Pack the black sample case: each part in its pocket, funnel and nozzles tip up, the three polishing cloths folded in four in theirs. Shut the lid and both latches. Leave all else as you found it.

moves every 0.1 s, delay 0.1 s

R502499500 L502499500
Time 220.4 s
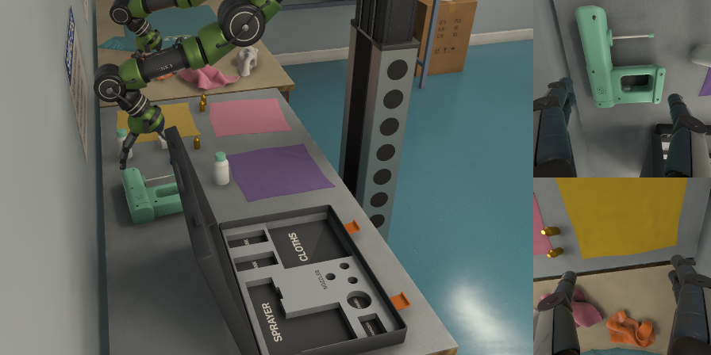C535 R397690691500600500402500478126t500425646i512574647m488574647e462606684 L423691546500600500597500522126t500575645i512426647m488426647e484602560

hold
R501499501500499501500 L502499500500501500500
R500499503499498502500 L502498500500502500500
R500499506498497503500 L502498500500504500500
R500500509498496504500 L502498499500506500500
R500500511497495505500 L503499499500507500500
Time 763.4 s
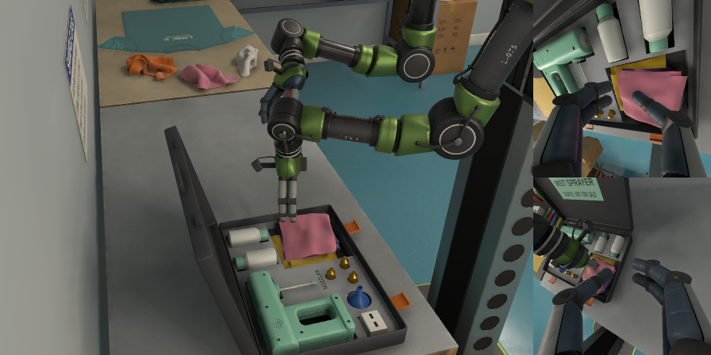C535 R503660543465574443436525573026t500478646i512521647m488521647e597639590 L512696495501592461510539592026t500522645i512479647m488479647e595635487

B500530500
B500543500
B500551500
L502500495 B500555500
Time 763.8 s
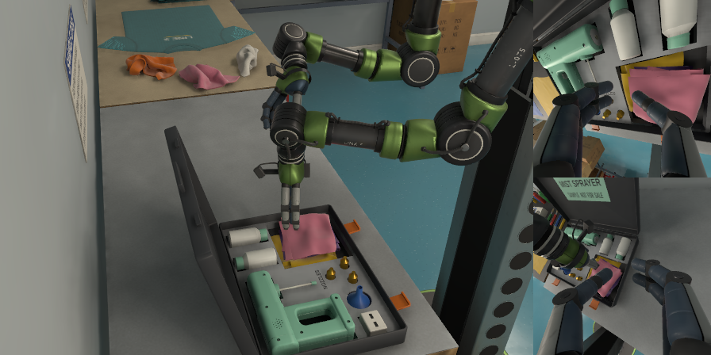C535 R505660533465574443436525572026t500478646i512521647m488522647e599639579 L514696485501592461510539591026t500522645i512479647m488479647e597635476

B500553500
B500545500
R499500506499500500500 B500532500
B500517500
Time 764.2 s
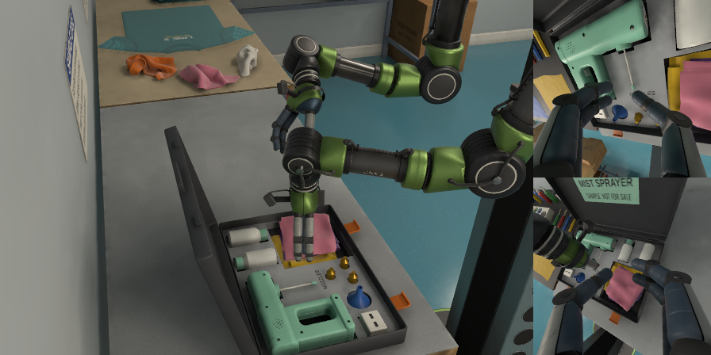C535 R511660508464575444436524573026t500478646i512521647m488522647e604639557 L520696460501592462510538592026t500522645i512479647m488479647e602635454

R500500506
hold
hold
hold
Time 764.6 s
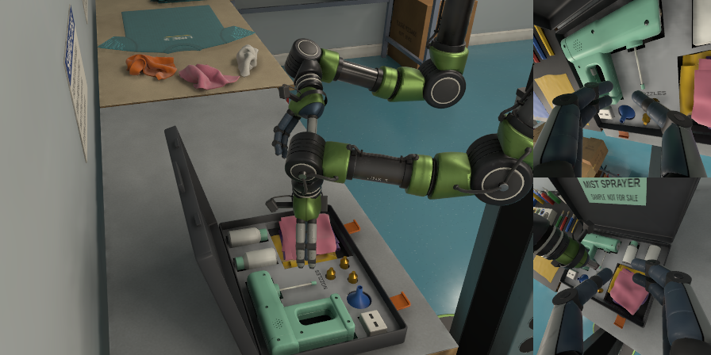C535 R511660506465574443436525572026t500478646i512521647m488522647e605639553 L520696458501592461510539592026t500522645i512479647m488479647e603635449

hold
hold
hold
hold
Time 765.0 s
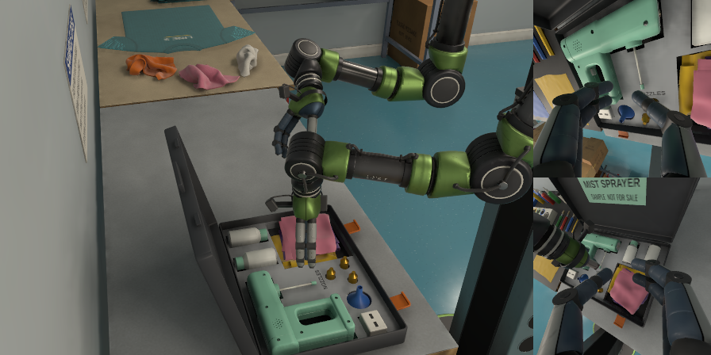C535 R512660505465574443436525572026t500478646i512521647m488522647e605639553 L520696457501592461510538592026t500522645i512479647m488479647e603635449

hold
Rt500496500i500504500m500504500 L502498501t500504500i500496500m500496500
Rt500492500i500508500m500507500 L503496499t500512500i500487500m500488500
Rm500507500 L505493497t500520500i500480500m500480499
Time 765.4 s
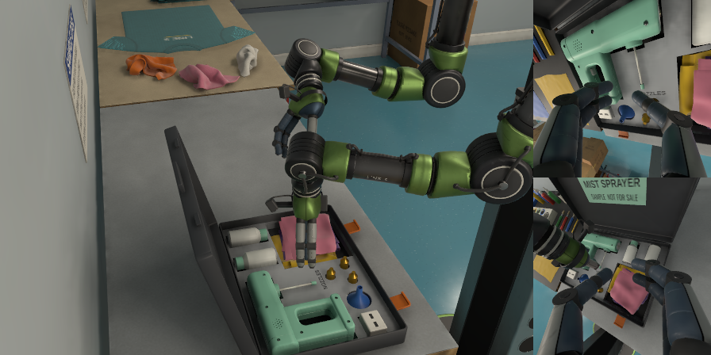C535 R512660506465574443436525572028t500477646i512521647m488522647e605639553 L520696457501592461510539592028t500523645i512479647m488478647e603635449

L507490497t500525500i500475500m500475499
R500498498 L511488497500502501500t500522500i500477500m500477500
R498496497499499501500 L514488497499503501500m500485500
R494493495498498502500 L519489497498506502500
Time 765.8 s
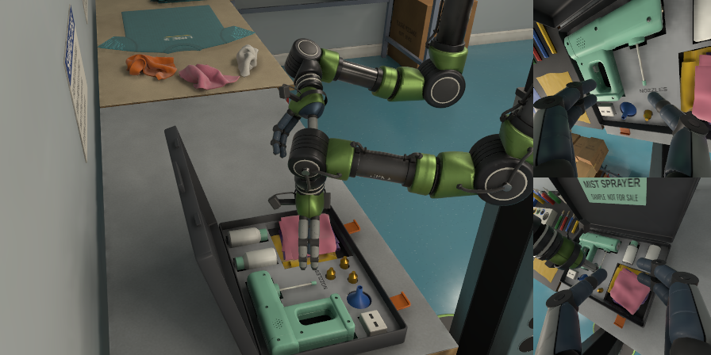C535 R511660505465574443436525572042t500470646i512529647m488529647e605639553 L522693457501592461511538592079t500549646i512453647m488453647e605635449

R490490492498497504500 L522492497497508502500
R485487489497496505500 L526496497497510503500
R481484486496495506500 L528500498496513504500
R477481483495494506500 L530503498496515505500
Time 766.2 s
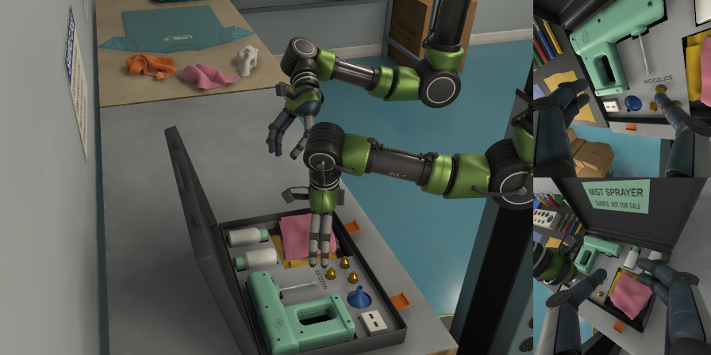C535 R508657503464572440433524570042t500470646i512529647m488529647e602638553 L528690456495591459517541590092t500555646i512446647m488446647e613637448

R474478481495493507500 L531505499495516505500
R472476479495493507500 L532506499495517505500
R471476479495493506500 L533507499495517505500
R470475479494493506500 L533507499495517505500
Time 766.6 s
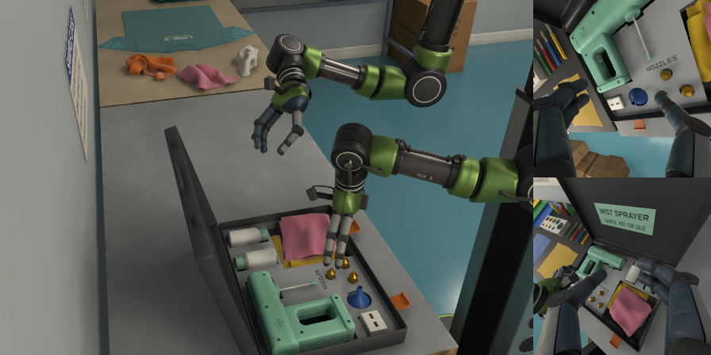C535 R500651497464566434426523564042t500470646i512529647m488529647e592638552 L537692455483588456529547583092t500555646i512446647m488446647e625638446

R471475479494493505500 L533506498495517505500
R471474478494493505500 L533506498495517505500
R471474479495493505500 L533505497495518504500
R472474478495493505500 L533505497495518504500
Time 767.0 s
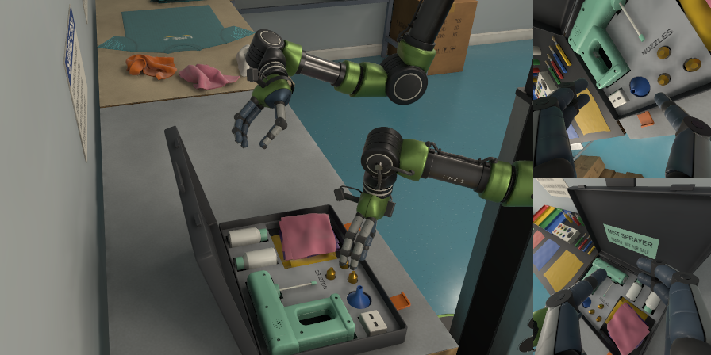C535 R491643490466560427420523556042t500470646i512529647m488529647e579635550 L547694455470585456542553574092t500555646i512446647m488446647e639638442

R472474478495493505500 L533504497496518504500
R472475477495493504500 L533504497496518505500
R472475477495493504500 L533504496496518505500
R472477476496494503500 L533503496496517504500
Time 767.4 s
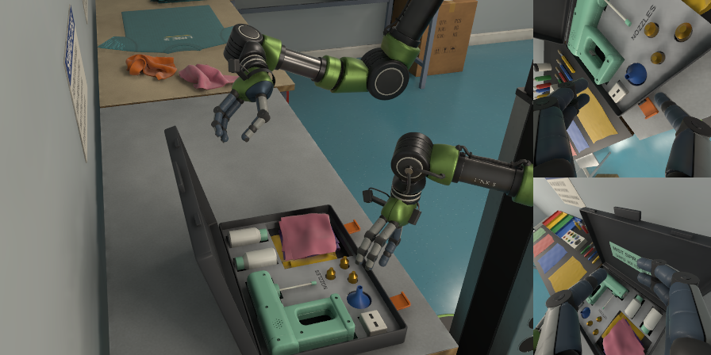C535 R481635483469554422415521548042t500470646i512529647m488529647e567630547 L557695455458581459553559562092t500555646i512446647m488446647e652635437

R471478475496494503500 L533503496496517504500
R471482474496494502500 L532502495496518504500
R471485473496494502500 L532502495496518504500
R473489473497495502500 L532502494496518504500
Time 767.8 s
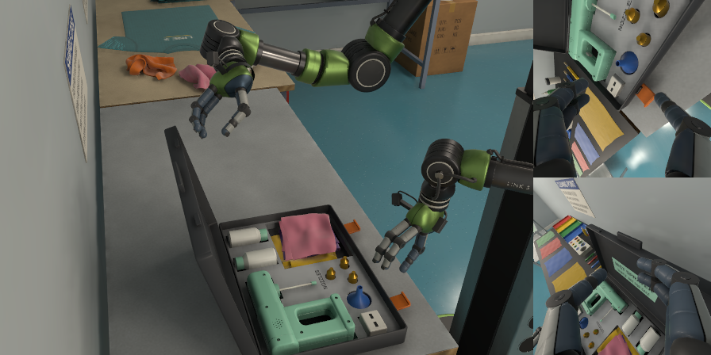C535 R472628475473549417411521541042t500470646i512529647m488529647e554623543 L567696453447577465561564548092t500555646i512446647m488446647e664631430

R475493473498496501500 L531501494496518504500
R477497475498497501500 L529501494496517503500
R480500477499497500500 L527501495496515503500
R483503480499498500500 L523500496497513502500
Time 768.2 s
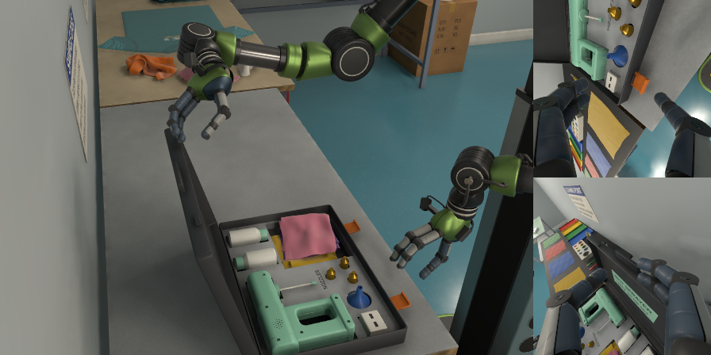C535 R463626466477546414409521535042t500470646i512529647m488529647e544614539 L576697452438573473566568532092t500555646i512446647m488446647e673624421

R486505482 L518500497498511502500
R489506484 L513500497499508502500
R491506486 L510500499499505501500
R493506488
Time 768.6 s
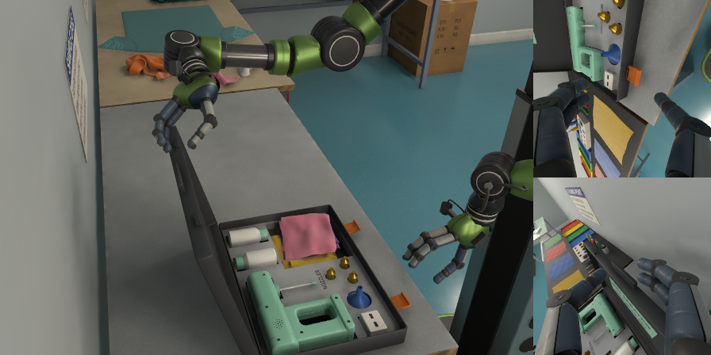C535 R458627459479545413408522533042t500470646i512529647m488529647e538607535 L582697451433571479568570522092t500555646i512446647m488446647e678619415

R494506490
R495505491
R496504493
R498502495
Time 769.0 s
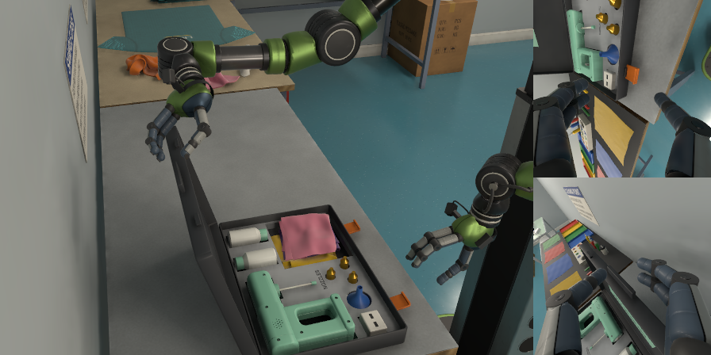C535 R456630455479545413408522533042t500470646i512529647m488529647e535603533 L583697451432571480568571520092t500555646i512446647m488446647e678618413

R499501497
hold
hold
hold
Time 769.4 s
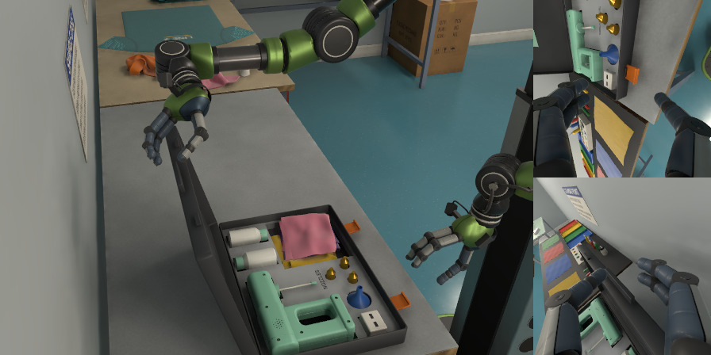C535 R455630454479545413408522534042t500470646i512529647m488529647e533601532 L583697451432571480568571520092t500555646i512446647m488446647e678618413

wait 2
R501500501
R502502501
R502504501
R503506501
R503507501
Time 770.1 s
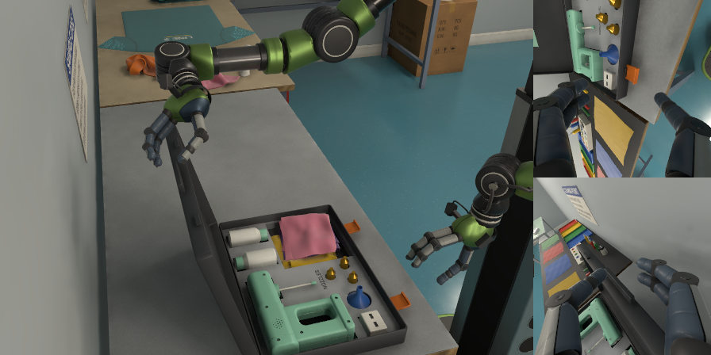C535 R455631454479545413408522534042t500470646i512529647m488529647e533601532 L583697451432571480568571520092t500555646i512446647m488446647e678618413

R503508501
R503510501
R503511502
R503511502
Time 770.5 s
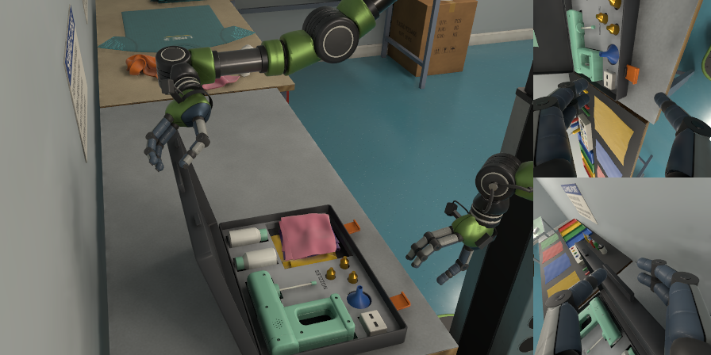C535 R455634454479545413408521534042t500470646i512529647m488529647e534601532 L583697451432571480568571520092t500555646i512446647m488446647e678619413

R503510502
R503509501
R503508501
R503506501
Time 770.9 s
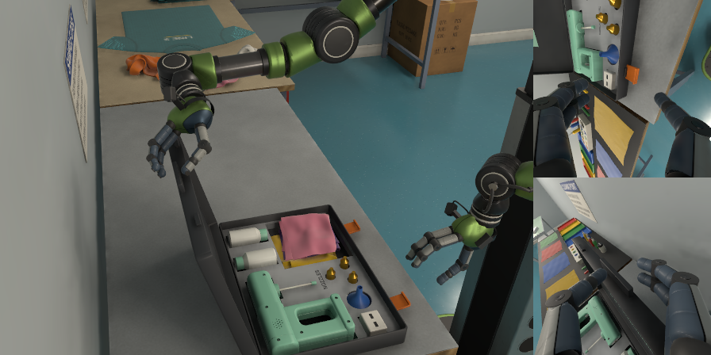C535 R456638454479545413408522534042t500470646i512529647m488529647e534602532 L583697451432571480568571520092t500555646i512446647m488446647e678619413

R503504501
hold
R502501501
hold
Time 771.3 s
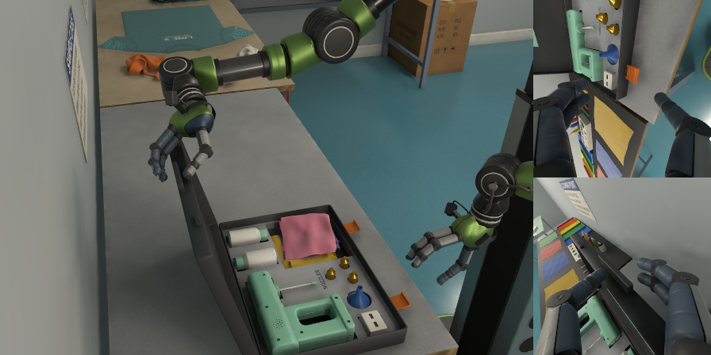C535 R456640454479545413408522534042t500470646i512529647m488529647e534602532 L583697451432571480568571520092t500555646i512446647m488446647e678619413

hold
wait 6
R502499501t500505500i500494500m500495500
hold
Rt500505500i500494500m500495500
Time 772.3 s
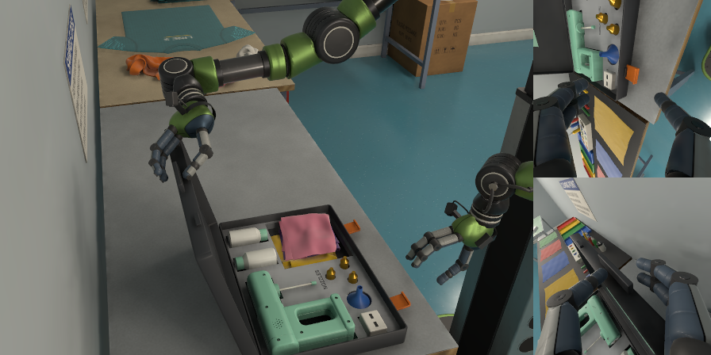C535 R457640454479545413408522534037t500472646i512526647m488527647e534602532 L583697451432571480568571520092t500555646i512446647m488446647e678619413

Rt500501500i500498500m500499500
Rt500508498i500494498m500494499
Rt500502500i500499500m500497500
Rt500508498i500493499m500494499
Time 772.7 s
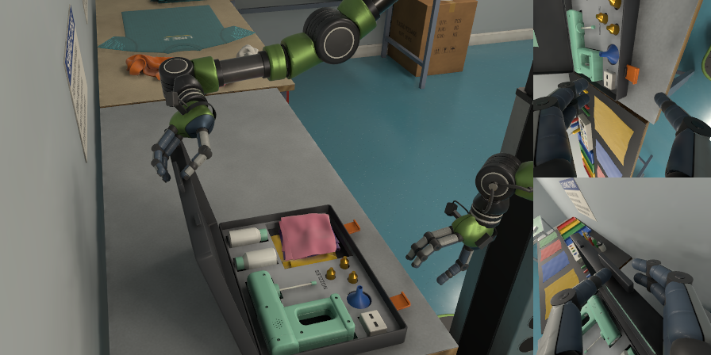C535 R457640454479545413408522534026t500478645i512521646m488522646e534602532 L583697451432571480568571520092t500555646i512446647m488446647e678619413

Rt500499501i500501501m500500501
Rm500501500
hold
Rt500498500i500502500m500501500
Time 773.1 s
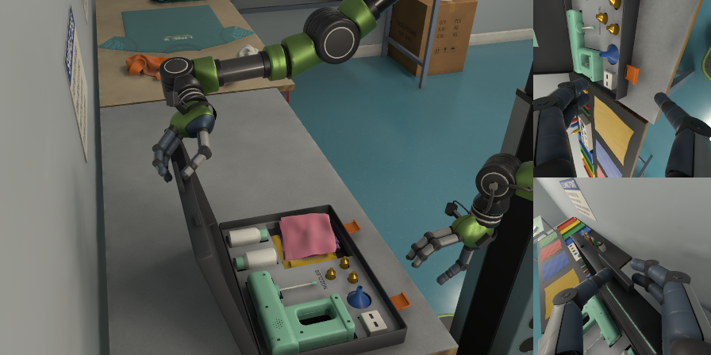C535 R457640454479545413408522534026t500478646i512520647m488521646e534602532 L584697451432571480568571520092t500555646i512446647m488446647e678619413

R501499501
hold
R503498501t500501500
R505497502500500501500t500501500
R507497502500500502500
R508496503
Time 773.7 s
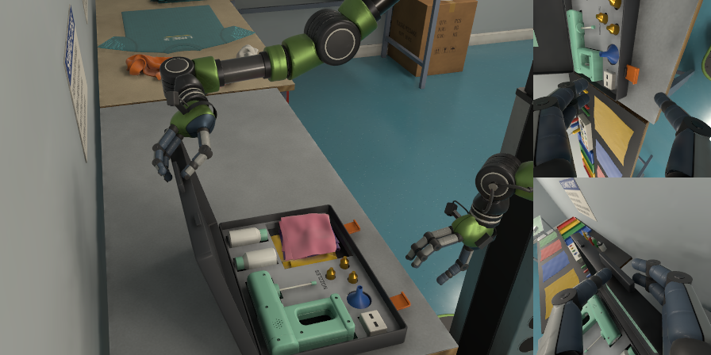C535 R457640454479545413408521534027t500477645i512522647m488521647e535603532 L583697451432571480568571520092t500555646i512446647m488446647e678619413

R510496503500499503500
R510496503499499503500
R511496503499499503500
R512496504499500503500
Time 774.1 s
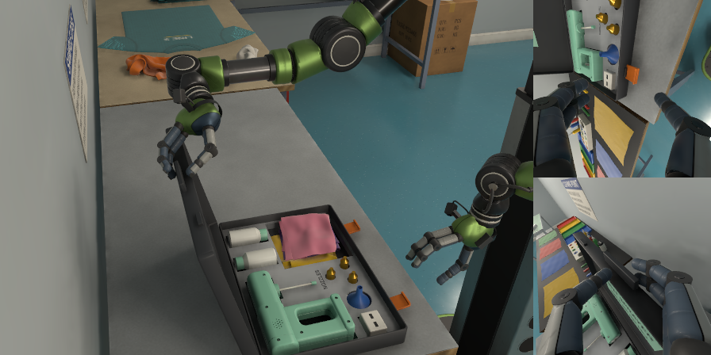C535 R460639455478544413407519533028t500477645i512522647m488523647e538607533 L583697450432571480568571520092t500555646i512446647m488446647e678618413

R513496504500500503500m500498499
R514496505500500504500m500497499
R515496505500500504500
R516496505499499505500
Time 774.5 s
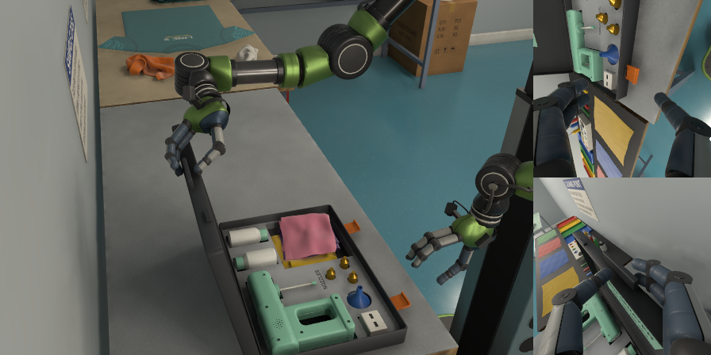C535 R463638456476544413407515533028t500477645i512522647m488523647e542612534 L583697451432571480568571520092t500555646i512446647m488446647e678618413

R517496505499499505500
R518496505499499505500m500497500
R519496506500500505500
R521496506500500505500
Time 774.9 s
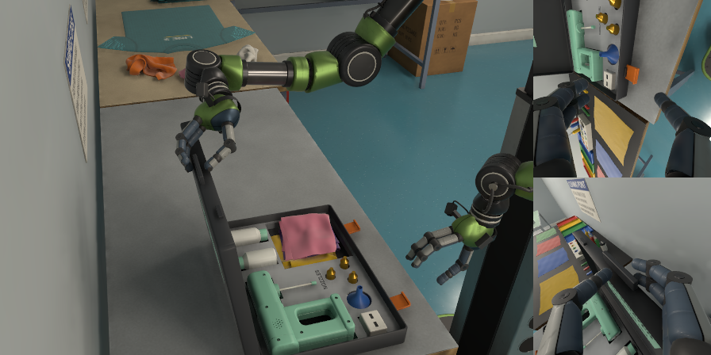C535 R468637457475542413406510532028t500477645i512522647m488522647e548617536 L583697451432571480568571520092t500555646i512446647m488446647e678619413

R523496507500500506500m500497499
R524496507500499507500
R526497507500499507500
R528498508500499507500
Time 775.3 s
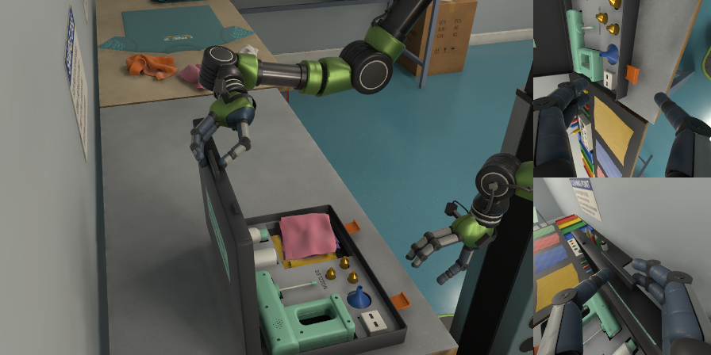C535 R475636459472540413405504532027t500477645i512522647m488521647e555623538 L583697451432571480568571520092t500555646i512446647m488446647e678619413

R530499508500499508500m500499499
R532500509500499509500
R533500509501499509500
R534501510501499509500
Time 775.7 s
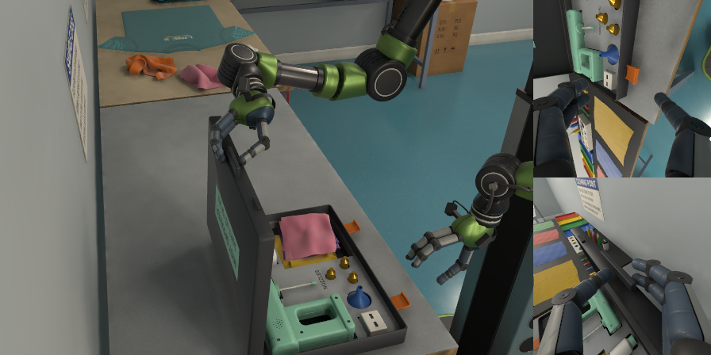C535 R484635462469538413405495531027t500477645i512522647m488520646e565628540 L583697451432571480568571520092t500555646i512446647m488446647e678619413

R534503510501499509500
R534504509502499509500m500500501
R534505509502499509500
R534506509503499509500m500501501
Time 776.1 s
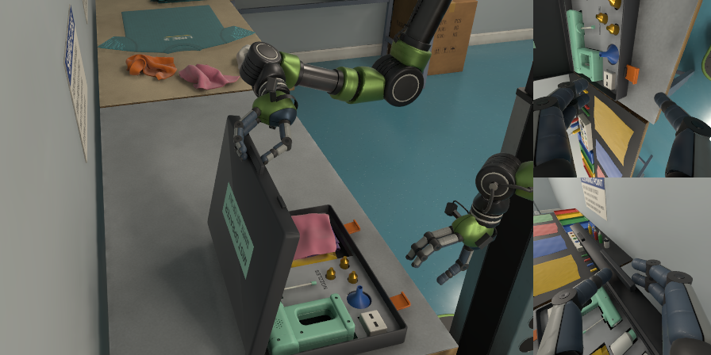C535 R495636465466536413406485530027t500477645i512522647m488521646e575633544 L584697451432571480568571520092t500555646i512446647m488446647e678619413

R533507509503498508500 L501500500
R533509508503498508500
R532510508503498508500
R532511508504498508500
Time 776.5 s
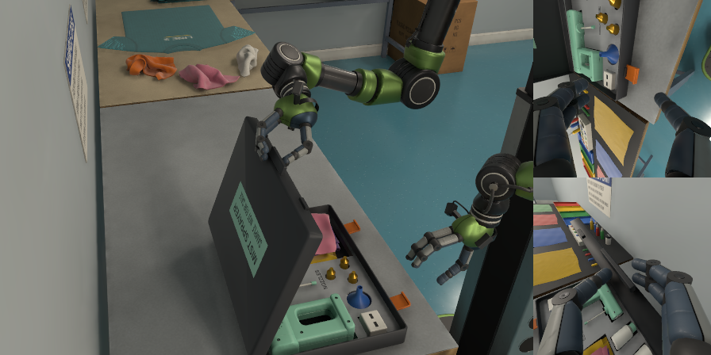C535 R505639467464536414407475528027t500477645i512522647m488521647e586636547 L583697450432571480568571520092t500555646i512446647m488446647e678619414

R531512508504498508500
R531513508504498508500
R530514508504498508500
R530515508504498508500
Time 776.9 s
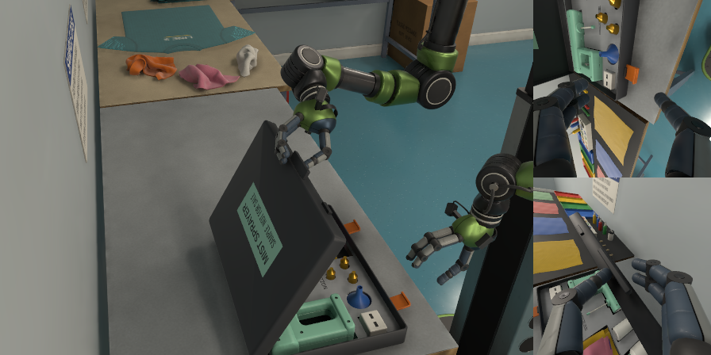C535 R514643470463536414409466525027t500477646i512522647m488521647e597638550 L584697450432571480568571520092t500555646i512446647m488446647e678619414

R529516508504499508500
R529517508504499508500
R528518507504499507500
R527519507505499507500
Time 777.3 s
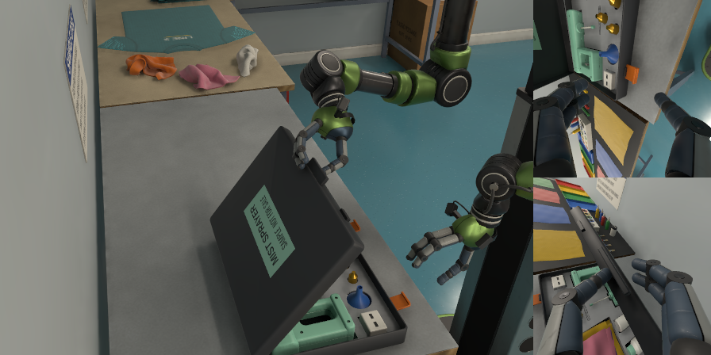C535 R523648472461536415413457522027t500477646i512522647m488521647e607639554 L584697450432571480568571520092t500555646i512446647m488446647e678619414

R526520507505499507500
R526521507504499508500
R525522506504499508500
R524523506504499508500
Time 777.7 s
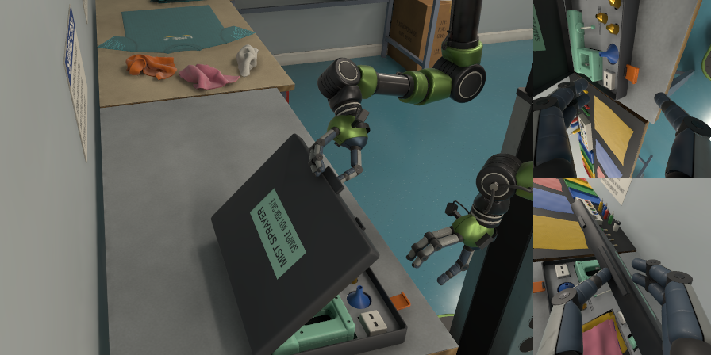C535 R532655475459537417416449519027t500477646i512522647m488521647e617638558 L584697450432571480568571520092t500555646i512446647m488446647e678619414

R523523506504499508500t500501500
R522524505504499508500
R522525505503500508500
R521526505503500508500
